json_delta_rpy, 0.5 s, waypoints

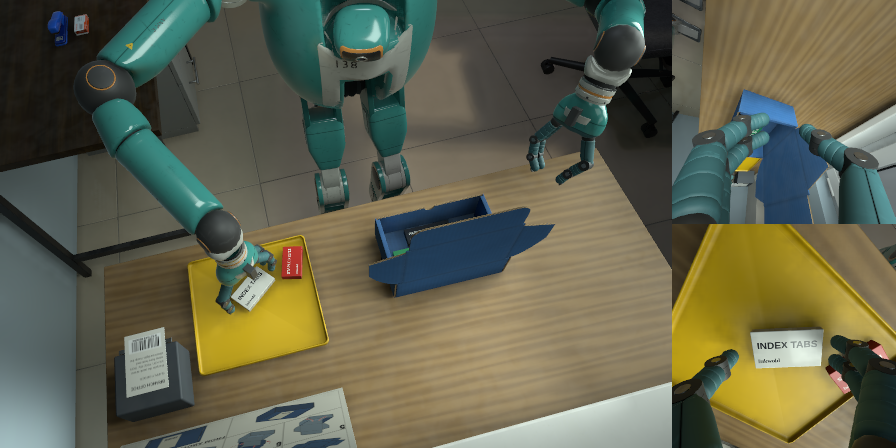R 494 -341 816, 0 0 -100, -67 74 0, 101, tips 0 -60 145, 12 59 146, -12 58 146. L 466 275 957, 33 -36 -87, 87 47 13, 33, tips 0 26 146, 12 -24 147, -12 -24 147. Base. Camera 924 -196 1774, -48 5 -88, 22 97 -6

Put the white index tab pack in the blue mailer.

{"right": {"position": {"x": -0.7, "y": -0.1, "z": -15.3}, "rotation": {"roll": -0.1, "pitch": -0.1, "yaw": 0.0}, "grip": 0.72, "thumb": {"thumb_x": 0.0, "thumb_y": 6.0, "thumb_z": 0.0}, "index": {"index_x": 0.0, "index_y": -5.0, "index_z": 0.0}, "middle": {"middle_x": 0.0, "middle_y": -5.5, "middle_z": 0.0}}, "left": {"position": {"x": -0.3, "y": 0.1, "z": 0.1}, "thumb": {"thumb_x": 0.0, "thumb_y": 0.4, "thumb_z": 0.1}, "index": {"index_x": 0.0, "index_y": -0.1, "index_z": -0.1}, "middle": {"middle_x": 0.0, "middle_y": -0.1, "middle_z": -0.1}}}
